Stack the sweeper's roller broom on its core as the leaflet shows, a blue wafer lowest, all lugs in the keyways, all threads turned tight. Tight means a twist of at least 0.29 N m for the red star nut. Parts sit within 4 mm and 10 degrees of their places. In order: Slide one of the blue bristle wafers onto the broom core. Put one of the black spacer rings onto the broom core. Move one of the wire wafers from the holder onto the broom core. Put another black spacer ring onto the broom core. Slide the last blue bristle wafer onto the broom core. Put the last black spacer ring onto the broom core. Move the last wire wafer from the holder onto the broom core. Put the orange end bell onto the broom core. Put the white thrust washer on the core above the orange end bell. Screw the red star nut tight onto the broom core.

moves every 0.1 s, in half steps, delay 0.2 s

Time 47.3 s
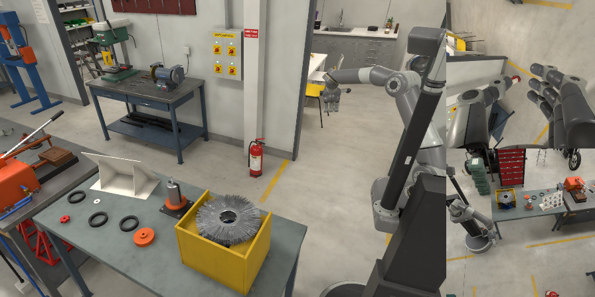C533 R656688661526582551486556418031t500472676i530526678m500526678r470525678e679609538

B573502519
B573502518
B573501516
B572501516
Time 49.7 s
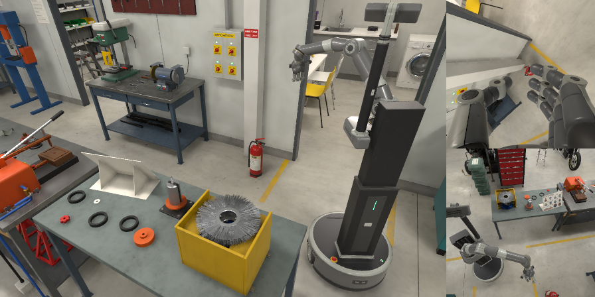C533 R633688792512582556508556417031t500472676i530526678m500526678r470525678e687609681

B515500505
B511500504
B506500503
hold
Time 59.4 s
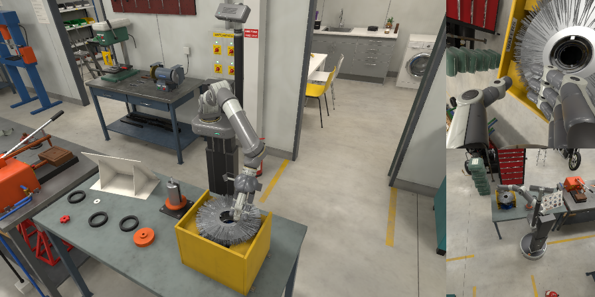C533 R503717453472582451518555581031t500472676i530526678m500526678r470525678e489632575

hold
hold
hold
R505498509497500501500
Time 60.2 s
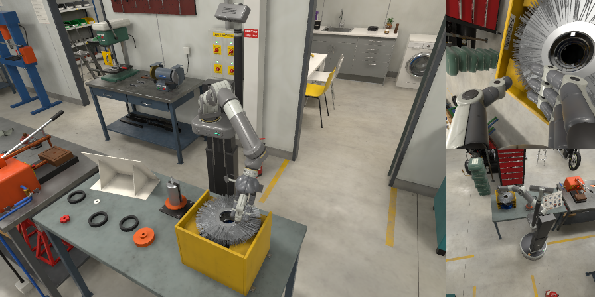C533 R505717456472581448518557580031t500472676i530526678m500526678r470525678e490626580

R542488592484504506500
R544496597483506507500
R544504597481508506500
R543514594481510506500
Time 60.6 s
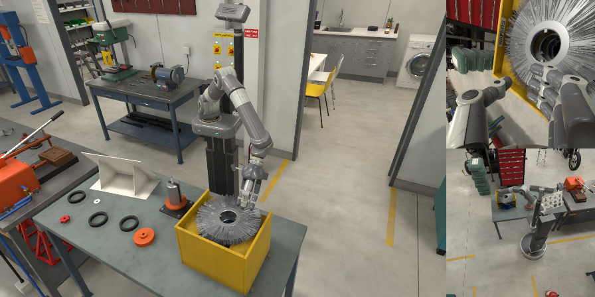C533 R513714475468574440518567572031t500472676i530526678m500526678r470525678e499613595

R539526593479512507500
R535542588475514510500
R531556582472514511500
R524572570472512513500
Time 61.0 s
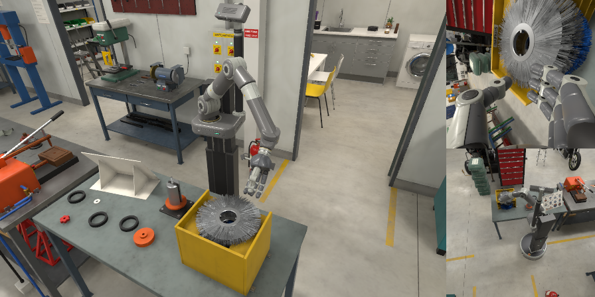C533 R523719498459560431520580557031t500472676i530526678m500526678r470526678e513611607

R514586558470512512500
R505596545470512512500
R497600534470512512500
R489592522472510511500e570618489
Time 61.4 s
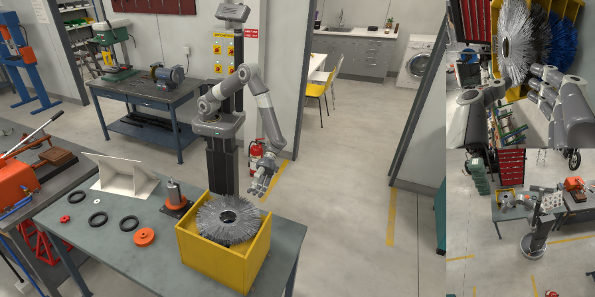C533 R526734510450542424518591538031t500472676i530526678m500526678r470526678e533627610

R489578514478506509500e551606491
R490554506486504506500
R492532503492502503500
R496514500
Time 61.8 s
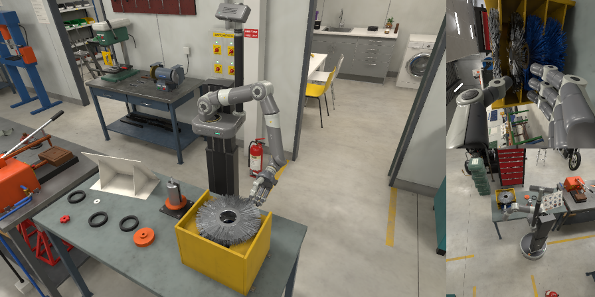C533 R524753514443523421513597519031t500472676i530526678m500526678r470526678e546650609

R497504501
R499500502500500500500
hold
R500502500
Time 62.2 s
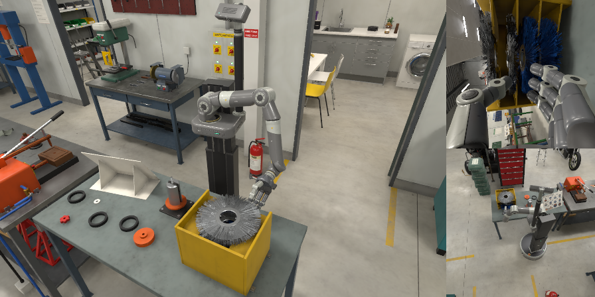C533 R523756514442521421512598516031t500472676i530526678m500526678r470526678e547652608

R499508497496500503500
R496520494493500505500
R494536490489500508500
R489550486485500513500
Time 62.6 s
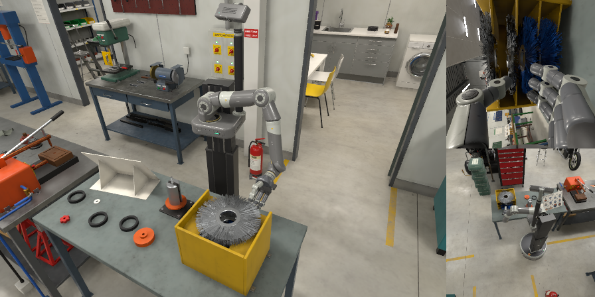C533 R523758514442517421510599514031t500472676i530526678m500526678r470526678e548657608

R483552476482500514500
R476546468486500511500
R471530464492498507500
R473514464496498505500
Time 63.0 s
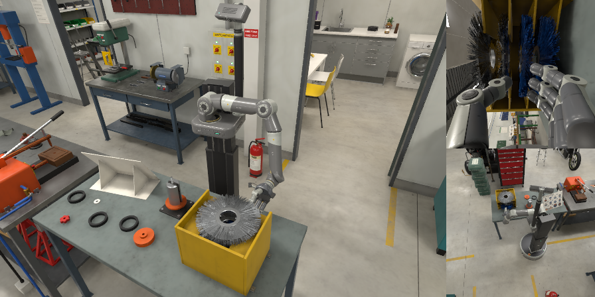C533 R520767510440504420502600503031t500472676i530526678m500526678r470526678e550678607

R476502471
R480500477
R486500482
R492500489
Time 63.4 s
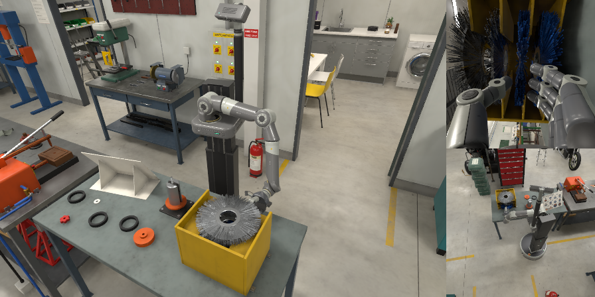C533 R514770502440499420499600500031t500472676i530526678m500526678r470525678e548683603

Rr500501500
hold
Rr500502500
hold
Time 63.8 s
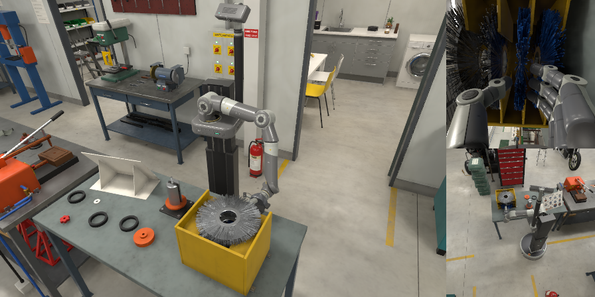C533 R513770500441500419500600500031t500472676i530526678m500526678r470526678e547683602

Rr500502501
Rr500502501
hold
R496500498
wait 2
Rt500504500i500495500m500495500r500495500
hold
Rt500504500r500495500
Rt500504500i500495500m500495500r500495500
Rt500504500i500495500m500495500r500495500
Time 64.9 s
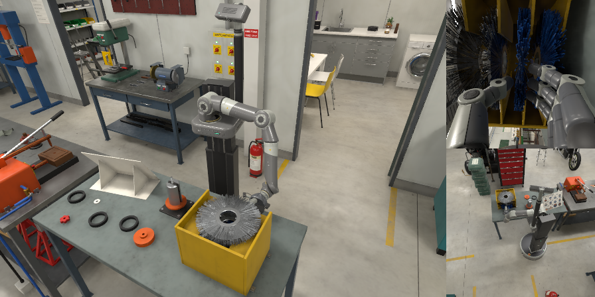C533 R513770500441500419499600500022t500475676i530521678m500521678r470521678e547683602

Rt500504500i500500501m500495500r500499500
Rt500504499i500498499m500498499r500497499
Rt500513495i500493497m500494497r500492497
Rt500521490i500487495m500488495r500487495
Rt500524489i500486495m500487495r500486495
R503498504m500486495r500485494
R505498509r500485495
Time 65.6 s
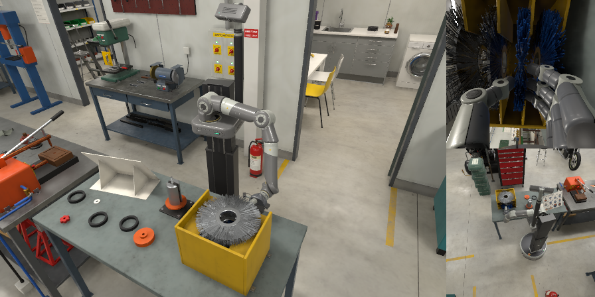C533 R513770500441500419499600500016t500479675i530519678m500519678r470519678e547683602

R507498517
R513496524r500486495
R521496535497500501500
R527494544494500504500
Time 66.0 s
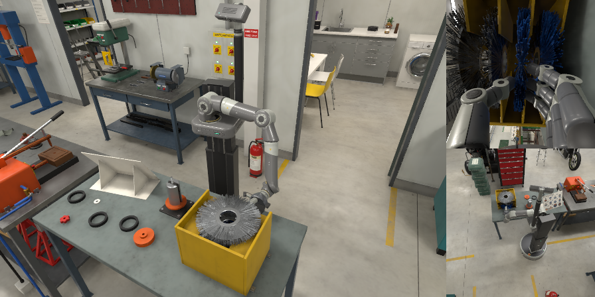C533 R514770503441500419499600500016t500479675i530519678m500519678r470519678e549682604

R530492552489500508500
R533490561483502512500e523534545
R540490564482504514500
R549492568483508512500
